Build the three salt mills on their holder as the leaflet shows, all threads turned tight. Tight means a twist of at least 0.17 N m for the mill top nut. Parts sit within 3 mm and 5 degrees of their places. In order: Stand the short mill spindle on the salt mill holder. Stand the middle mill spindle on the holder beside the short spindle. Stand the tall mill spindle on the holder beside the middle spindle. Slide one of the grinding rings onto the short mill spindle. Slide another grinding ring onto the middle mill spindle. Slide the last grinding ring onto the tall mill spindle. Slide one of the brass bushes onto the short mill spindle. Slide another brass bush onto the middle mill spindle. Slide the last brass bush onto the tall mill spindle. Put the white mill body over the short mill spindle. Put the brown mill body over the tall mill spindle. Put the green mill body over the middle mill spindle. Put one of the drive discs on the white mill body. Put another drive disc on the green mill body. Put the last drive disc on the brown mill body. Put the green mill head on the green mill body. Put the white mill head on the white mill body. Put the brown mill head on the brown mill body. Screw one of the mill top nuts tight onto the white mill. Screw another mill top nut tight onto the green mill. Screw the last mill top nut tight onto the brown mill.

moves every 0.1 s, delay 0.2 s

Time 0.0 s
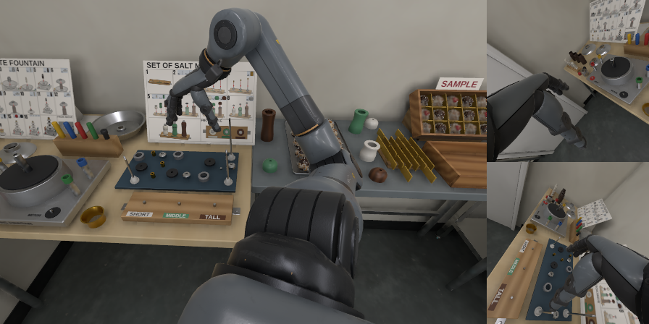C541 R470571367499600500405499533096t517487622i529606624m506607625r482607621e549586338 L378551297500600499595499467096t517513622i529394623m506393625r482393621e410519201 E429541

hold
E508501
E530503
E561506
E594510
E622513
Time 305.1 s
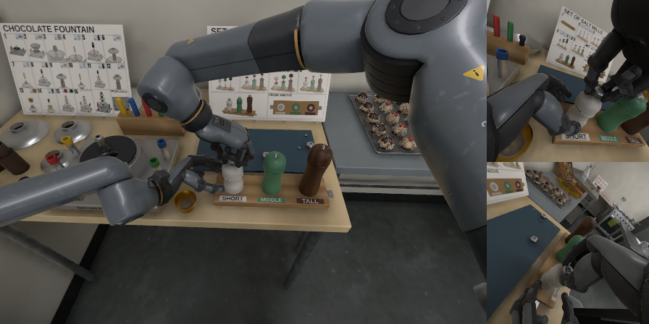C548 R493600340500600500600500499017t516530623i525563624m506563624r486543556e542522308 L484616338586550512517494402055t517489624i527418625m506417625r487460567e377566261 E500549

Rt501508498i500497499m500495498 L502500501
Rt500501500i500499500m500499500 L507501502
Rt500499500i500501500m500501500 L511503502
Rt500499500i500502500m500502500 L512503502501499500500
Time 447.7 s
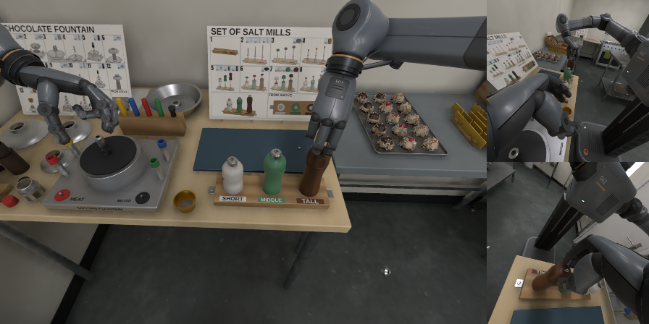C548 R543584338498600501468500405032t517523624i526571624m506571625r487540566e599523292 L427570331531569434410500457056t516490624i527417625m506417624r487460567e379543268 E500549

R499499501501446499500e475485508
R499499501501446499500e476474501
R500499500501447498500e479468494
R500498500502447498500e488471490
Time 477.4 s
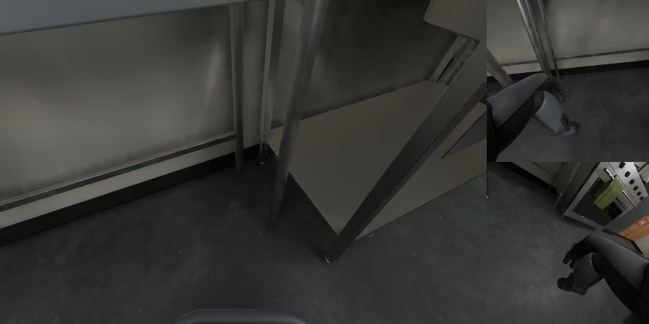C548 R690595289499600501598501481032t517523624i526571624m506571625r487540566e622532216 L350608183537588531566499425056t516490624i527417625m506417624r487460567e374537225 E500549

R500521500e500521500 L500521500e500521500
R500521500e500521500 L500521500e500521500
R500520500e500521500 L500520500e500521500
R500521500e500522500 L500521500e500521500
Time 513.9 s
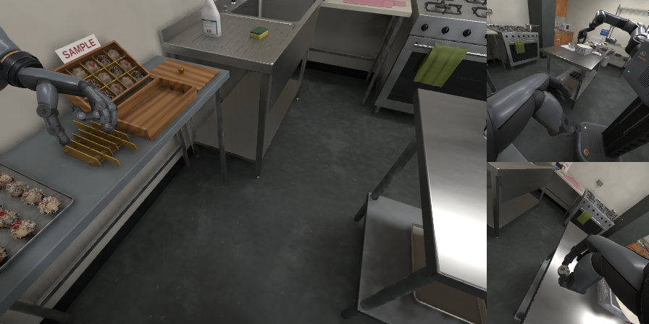C548 R613566327499600500548500587010t517527623i525561625m506545564r486543557e620525222 L427570331531569435410500457056t516490624i527417625m506417624r487460567e380558275 E500549

B426498526
B427498526
B428498526
B430498525
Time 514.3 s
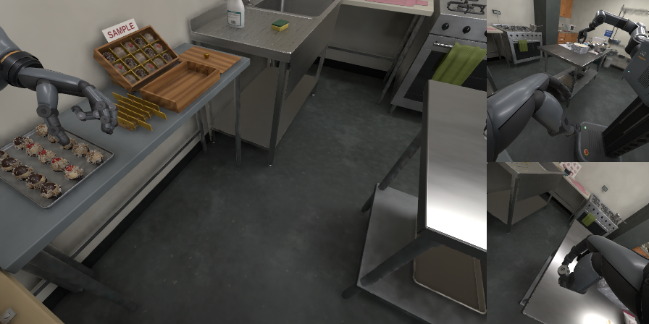C548 R613566328499600500548500587010t517527623i525561625m506545564r486543557e620525222 L427570331532569435410500457056t516490624i527417625m506417624r487460567e380558275 E500549

B432498523
B433498523
B434499522
B437499522
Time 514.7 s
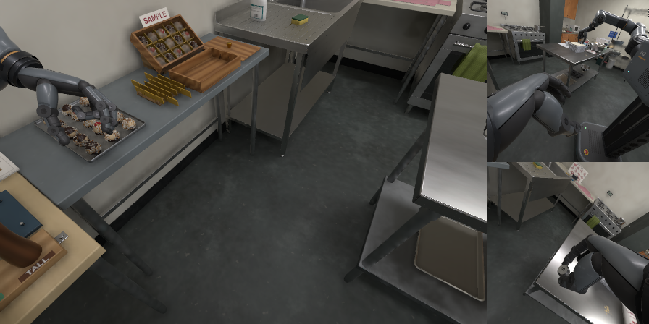C548 R613566328499600500548500587010t517527623i525561625m506545564r486543557e620525221 L427570331532569435410500457056t516490624i527417625m506417624r487460567e380558274 E500549

L501500500 B439499522
B442498523
B444499520
B447499518
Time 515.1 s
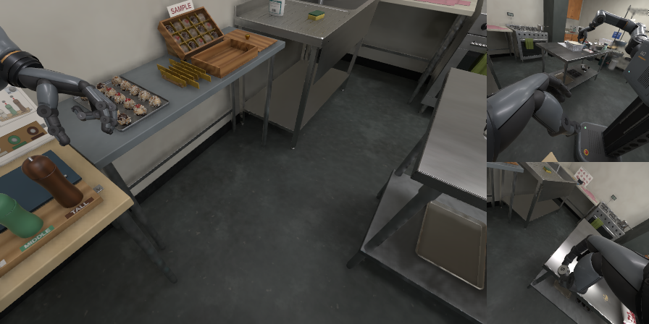C548 R613566328499600500548500587010t517527623i525561625m506545564r486543557e620525221 L427570331531569435410500457056t516490624i527417625m506417624r487460567e380558274 E500549

R501500500 B450499516
B453499518
B456499515
B459499514
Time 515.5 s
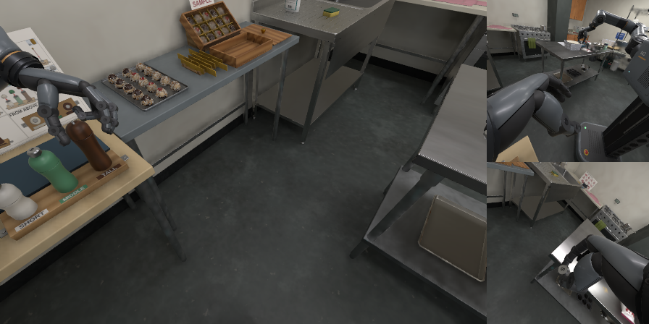C548 R613566328499600500548500587010t517527623i525561625m506545564r486543557e620525221 L427570331531569435410500457056t516490624i527417625m506417624r487460567e380558273 E500549

B462499513
B466499512
B470499510
B473499508
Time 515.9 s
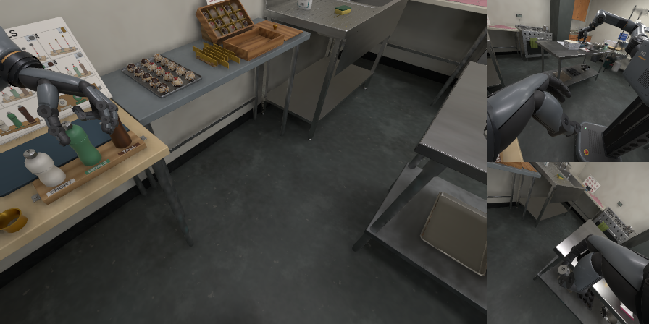C548 R613566327499600500548500587010t517527623i525561625m506545564r486543557e620525220 L427570331531569435410500457056t516490624i527417625m506417624r487460567e380558272 E500549

B476500507
B480500505
B484500505
B488500506
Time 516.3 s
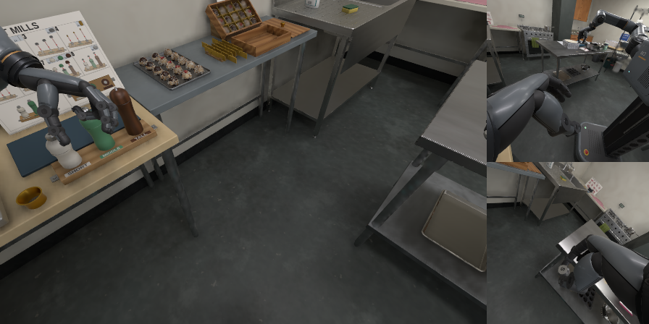C548 R613566327499600500548500587010t517527623i525561625m506545564r486543557e620525220 L427570331532569435410500457056t516490624i527417625m506417624r487460567e380558271 E500549

B492500505
hold
B501500504
B506500512
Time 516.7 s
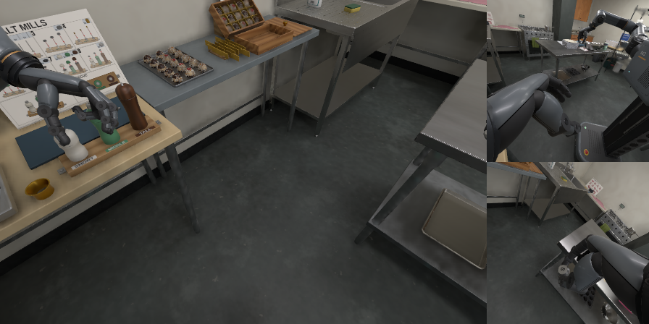C548 R613566328499600500548500587010t517527623i525561625m506545564r486543557e620525219 L427570331531569435410500457056t516490624i527417625m506417624r487460567e380558270 E500549

B514500523
B521500536
Rt503516495i499486495 L498502503 B528501546
R498501504 L498502502 B534502557
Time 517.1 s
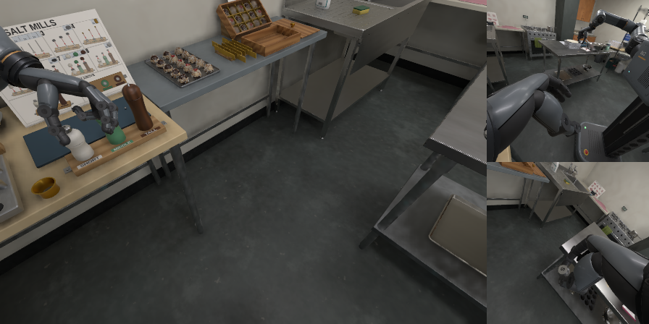C548 R613566328499600500548500587010t517527623i525561625m506545564r486543557e620525217 L427570331531569435410500457056t516490624i527417625m506417624r487460567e380558271 E500549

R498500503 L498501501 B540502564
B544503570
B547504575
R498500501500499500500 B550504580
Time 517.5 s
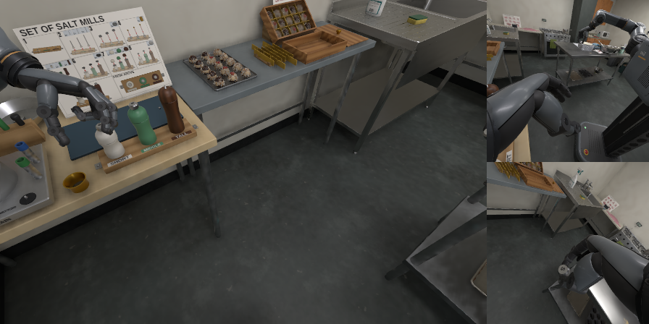C548 R613567328499600500548500587009t517528623i525562625m506545564r486543557e620525214 L427570330531569435410500457056t516490624i527417625m506417624r487460567e381558270 E500549

B552504580
L498501500 B553505580
B552505580
B550504575
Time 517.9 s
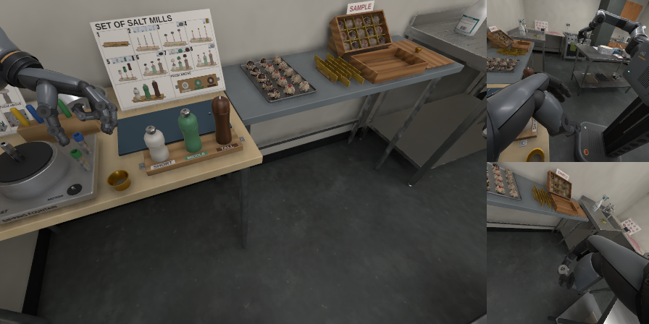C548 R613567328499600500548500588009t517528623i525562625m506545564r486543557e620525212 L427570330531569435410500457056t516490624i527417625m506417624r487460567e381558270 E500549

B547504569
L500499498 B543504564
R500499498 B539503558
B534503547
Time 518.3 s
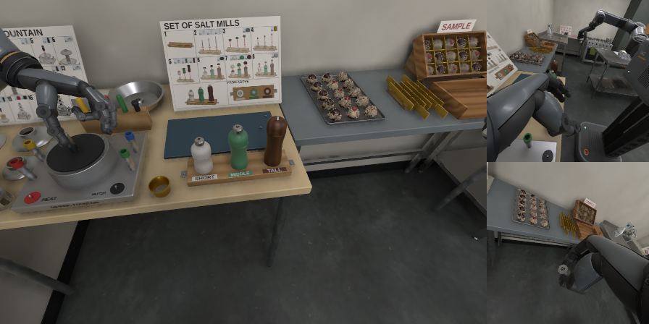C548 R613567328499600500548501588009t517528623i525562625m506545564r486543557e620525213 L427571330531569435410500457056t516490624i527417625m506417624r487460567e381558270 E500549

R501499497 L501499499 B527502538
B520502528
B513501517
R502499496501501500500 L502498498 B506501508
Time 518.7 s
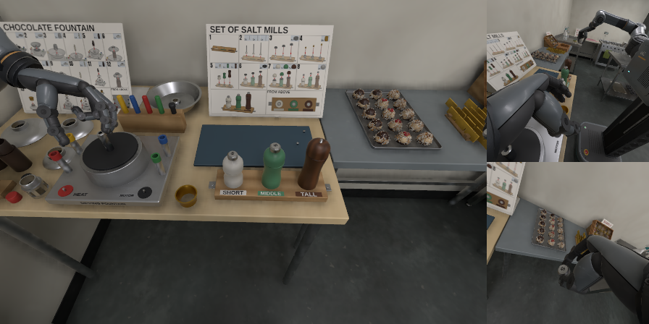C549 R613567327499600500548501588009t517528623i525562625m506545564r486543557e620524216 L427571330532569435410500457056t516490624i527417625m506417624r487460567e380558268 E500549

R502499497
hold
hold
hold
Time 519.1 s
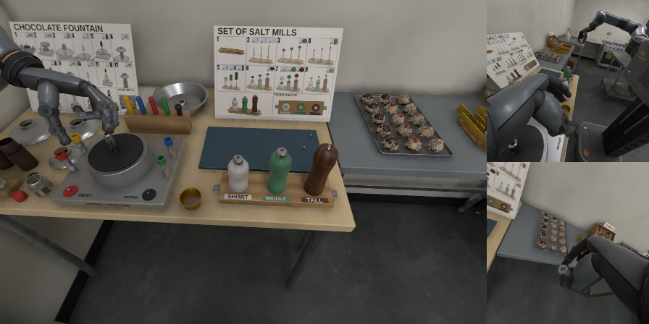C548 R613567327499600500549500587009t517528623i525562625m506545564r486543557e620525218 L427570331531569435410500457056t516490624i527417625m506417624r487460567e380558270 E500549

hold
hold
L500500499
hold
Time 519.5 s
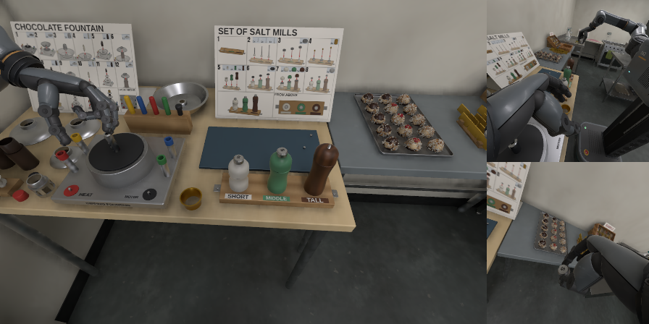C548 R613567327499600500548500587009t517528623i525562625m506545564r486543557e620525218 L427570331531569435410500457056t516490624i527417625m506417624r487460567e380558269 E500549

hold
R490505505500498502500 B500500500
R479511511500496504500
R469516517500494506500
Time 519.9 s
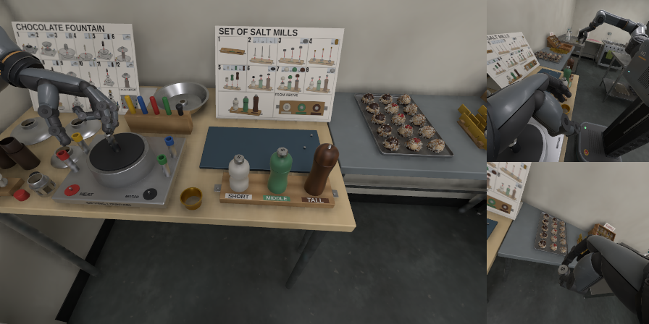C548 R613567328499600501548500588009t517528623i525562625m506545564r486543557e620525218 L427570331531569435410500457056t516490624i527417625m506417624r487460567e380558270 E500549

R462520520500493507500
R459522522500492508500
R458521522501492509500
R458521521501492509500
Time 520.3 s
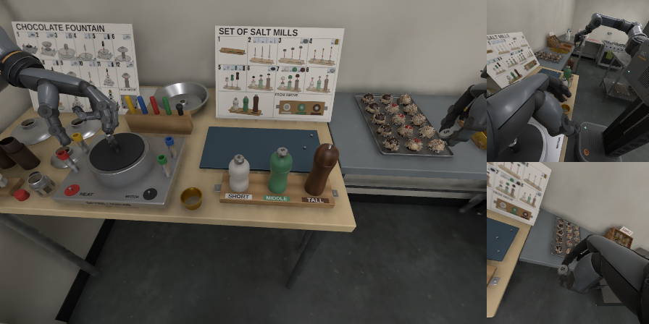C548 R598574335490599500539504592009t517528623i525562625m506545564r486543557e622524226 L427570331531569435410500457056t516490624i527417625m506417624r487460567e380558269 E500549

R459521521501492508500
R459522522501493508500
R458522522500493508500
R458521522501492508500
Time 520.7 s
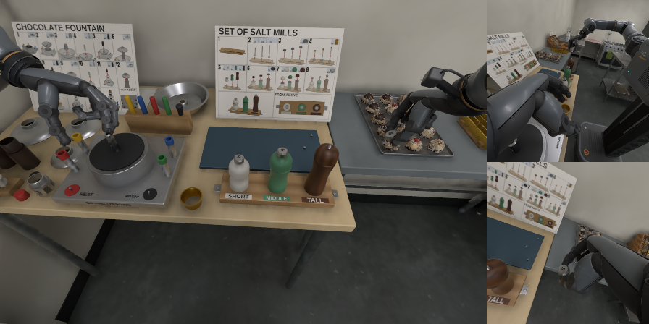C548 R579583345478597498527508596009t517528623i525562625m506545564r486543557e624525240 L427570331531569435410500457056t516490624i527417625m506417624r487460567e380558270 E500549

R459521522501492509500
R459521522501492509500e493508537
R459522522501492508500
R459521522501492508500
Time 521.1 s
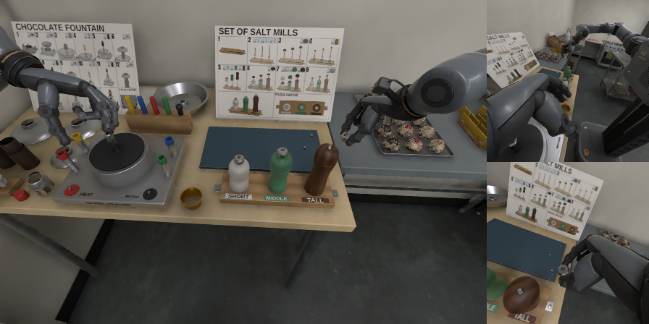C548 R561593354466594494514511598009t517528623i525562625m506545564r486543557e623529257 L427570331531569435410500457056t516490624i527417625m506417624r487460567e380558269 E500549

R459522522501493508500
R459521522501493508500
R459522522501492508500
R459522522501492509500
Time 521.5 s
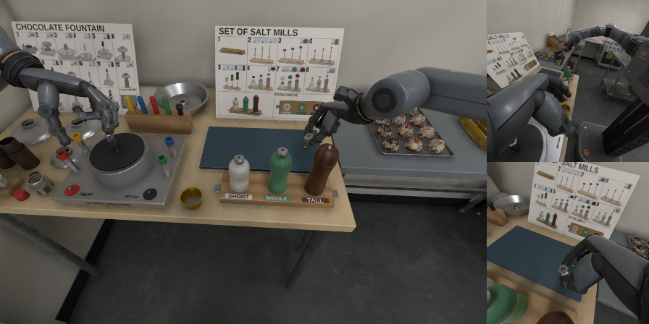C548 R542602363456589490501512599009t517528623i525562625m506545564r486543557e618535274 L427570331531569435410500457056t516490624i527417625m506417624r487460567e380558269 E500549

R459522522501493509500
R463523520501494507500
R469524517501495506500
R482525510501497504500
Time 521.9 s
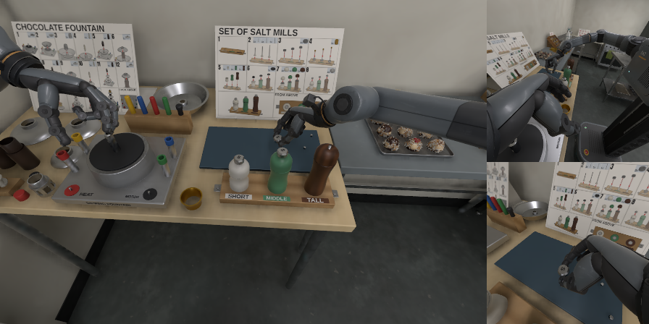C548 R524612372447583484488511599009t517528623i525562625m506545564r486543557e609548288 L427570331531569435410500457056t516490624i527417625m506417624r487460567e380558269 E500549

R495525503
R501515501
hold
hold
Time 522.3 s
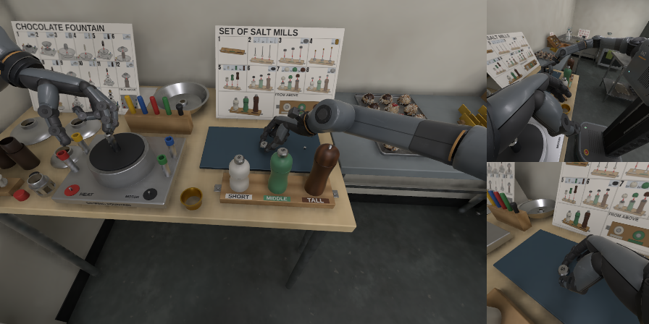C548 R517622376444581482483510598009t517528623i525562625m506545564r486543557e603559294 L427570331531569435410500457056t516490624i527417625m506417624r487460567e380558269 E500549

hold
R501505501
R502510501
R501508501
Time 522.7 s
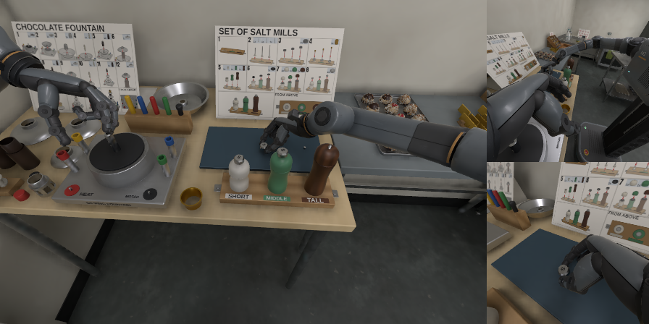C548 R517623376444581483484510598009t517528623i525562625m506545564r486543557e603560294 L427570331531569435410500457056t516490624i527417625m506417624r487460567e380558269 E500549

hold
R500500500
hold
hold
R500503500
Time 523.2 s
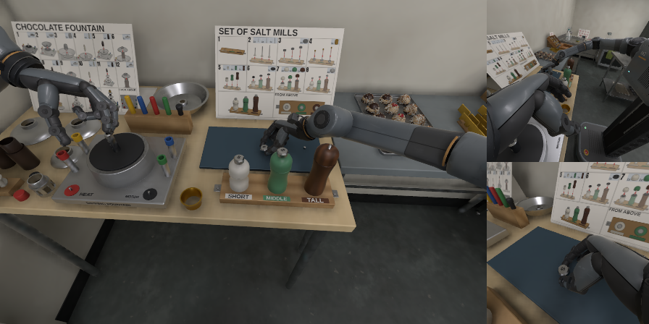C548 R517625377444581483484510598009t517528623i525562625m506545564r486543557e602562294 L427570331531569435410500457056t516490624i527417625m506417624r487460567e380558269 E500549

R500506500
hold
hold
hold
Rt503512497i499488496
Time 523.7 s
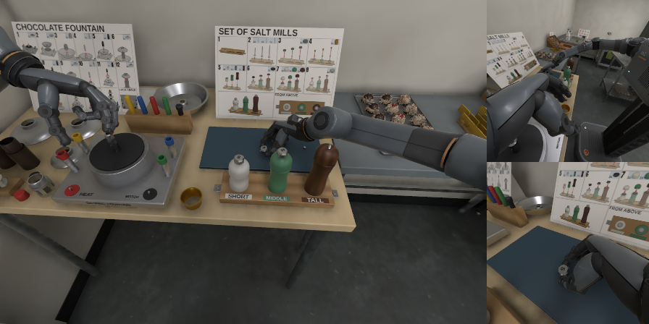C548 R517626377443581483484510598010t517528623i525562625m506545564r486543557e602563294 L427570331531569435410500457056t516490624i527417625m506417624r487460567e380558270 E500549

Rt501504499i500496499
Rt500499500i500501500
Ri500501500
Rt500498500i500501500
Rt500497500i500502500
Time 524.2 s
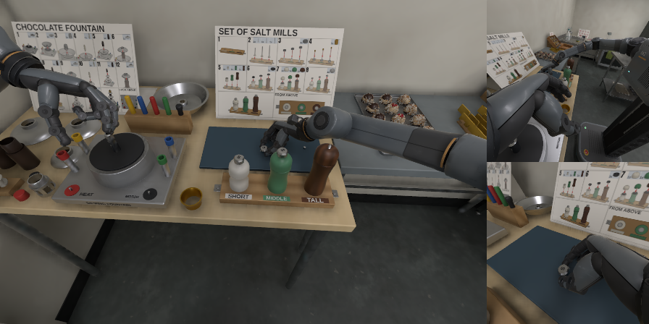C548 R517627377444581483484510598011t518527623i525563625m506545564r486543557e602563294 L427570331531569435410500457056t516490624i527417625m506417624r487460567e380558269 E500549

Rt500494500i501507500m500500502r500499501
Rt499487500i501515499m500499505r500499505
Rt499484500i502519499m500498507r500497507
Rt500491500i502518499m500499507r500498507
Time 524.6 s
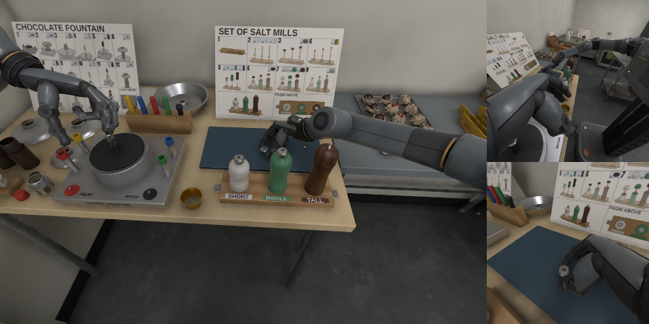C548 R517627377443581483484510598015t518524623i525565625m506545564r486543557e602563294 L427570331531569435410500457056t516490624i527417625m506417624r487460567e380558270 E500549

Rt500499501i501512500m500500506r500499505
Rr500500503
hold
Ri500501501m500500501r500500501
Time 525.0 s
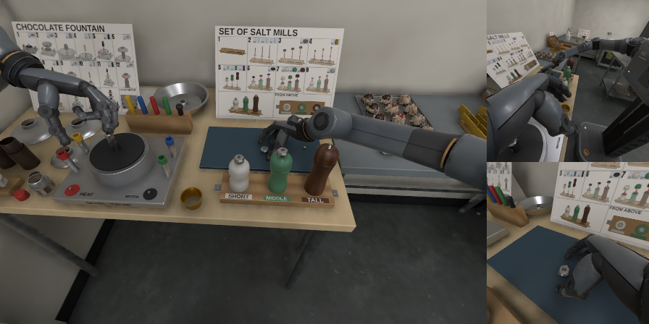C548 R517627377444581483484509598036t517511623i527584624m506543572r487540565e602563294 L427570331531569435410500457056t516490624i527417625m506417624r487460567e380558270 E500549

Rt500502500
Rt500508499i499492500m500500499r500500499
R501501500t501513498i499485499m500500497r500500497
R508498502t501515497i499483498
R515494505t500510498i499486498m500500497r500500497
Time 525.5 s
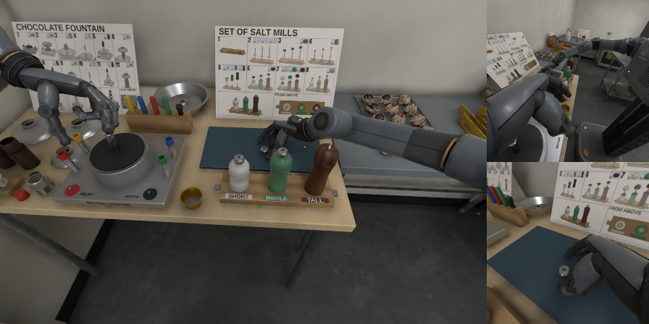C548 R517626377443581483484509598033t517515624i527585625m506544574r487540566e602563294 L427570331531569435410500457056t516490624i527417625m506417624r487460567e380558270 E500549

R518488506t499490501i500506501m500500503r500500503e506494496
R517485505t499486502i501510502
R511479504
R504476502
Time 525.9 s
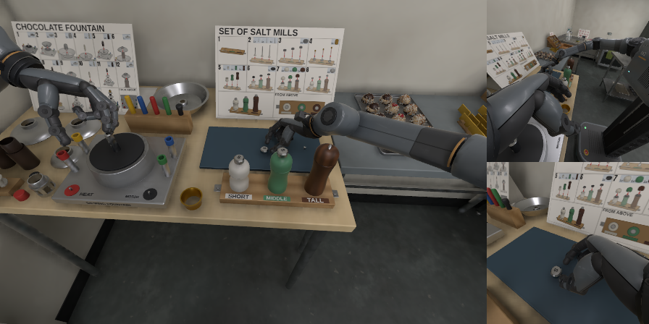C548 R522624378444581483484510598013t517527622i526569623m506544572r487540564e603562292 L427570331531569435410500457056t516490624i527417625m506417624r487460567e380558269 E500549

R501483501
hold
R500499500
hold
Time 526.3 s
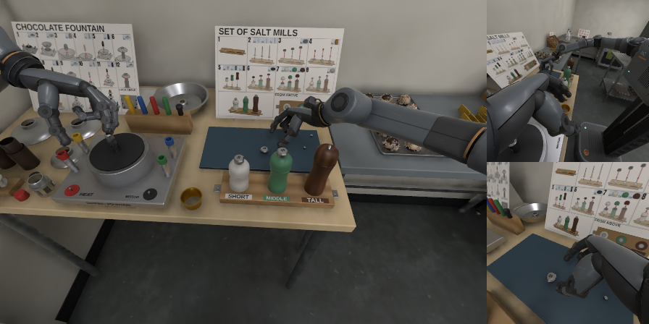C548 R526616380444581483484510598030t517515623i526578625m506544575r487540567e605558292 L427570331531569435410500457056t516490624i527417625m506417624r487460567e380558269 E500549

hold
Rt500497501i500505501m500500504
Rt500489501i501511501m500503520
Rt500480500i502520500m500524541
Rt500478498i502520498m500555543
Rm500553528
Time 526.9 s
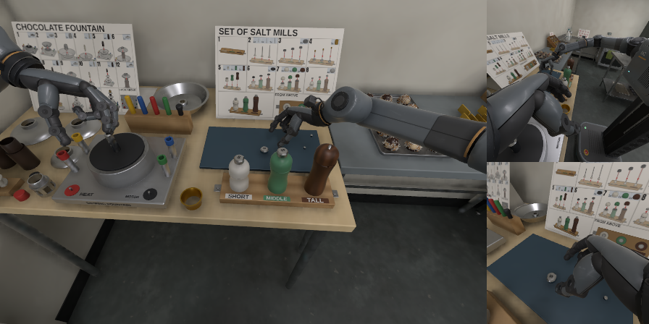C548 R525616380444581483484510598037t517511624i527583626m506543581r487540567e605558292 L427570331531569435410500457056t516490624i527417625m506417624r487460567e380558269 E500549

Rt500491498i501506499m500536509
Ri500503499m500517500
Ri500503499m500509499
Rt500502501i499495501m500497500
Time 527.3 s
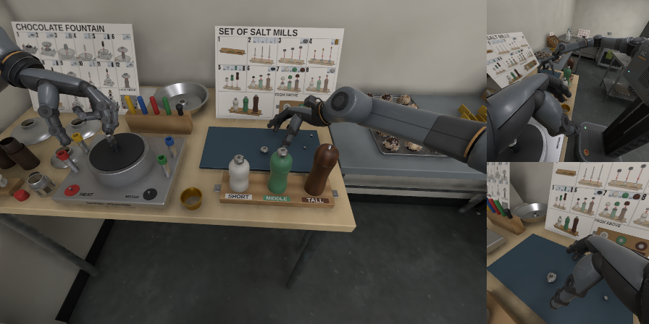C548 R525616380444581483484510598095t516489622i529603624m506598625r487540567e605558292 L427570331531569435410500457056t516490624i527417625m506417624r487460567e380558269 E500549

R499499498500503497500t500508502i499491500m500489500
R498498497500506494500t500511502i499490500m500488500
R497497495500509491500t500513501m500489500
R496497494499512488500i499493499m500488500
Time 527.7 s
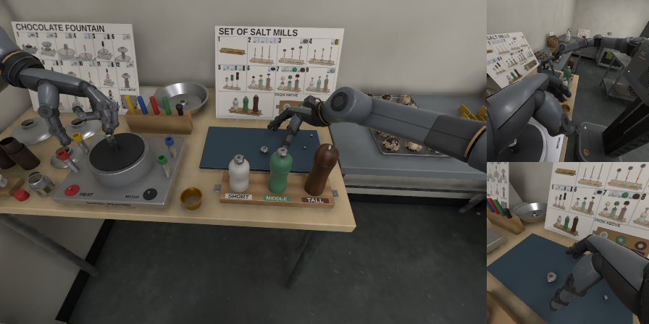C548 R525616379445582484485510598093t516489623i528598626m506599625r487540567e605557292 L427570331531569435410500457056t516490624i527417625m506417624r487460567e379558269 E500549

R496496494499513487500i499491500m500488500
R497497494499513487500t500505499i499490500m500488500
R497497495499513487500t500509500i499489500m500488500e481472511
R496497495499514487500t500510500i499489500m500495500e479475511
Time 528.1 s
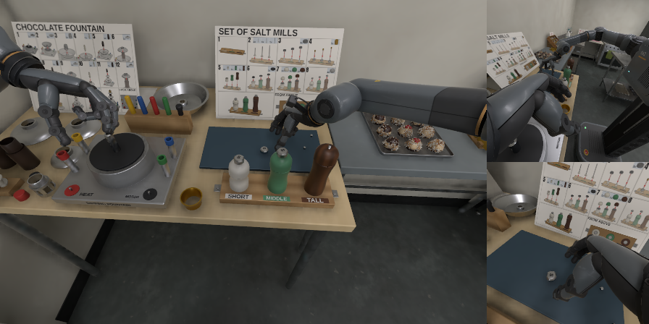C548 R524615377456589491504511599066t517503624i527587625m506584625r487540567e602542295 L427570331531569435410500457056t516490624i527417625m506417624r487460567e380558269 E500549

R496497495500514487500t500510500i500495500m500495500
R495498494499513487500t500509500i500495500m500497500
R495497494499513487500t500510500
R495498494499513487500t500502499i500495499m500497499r500500499
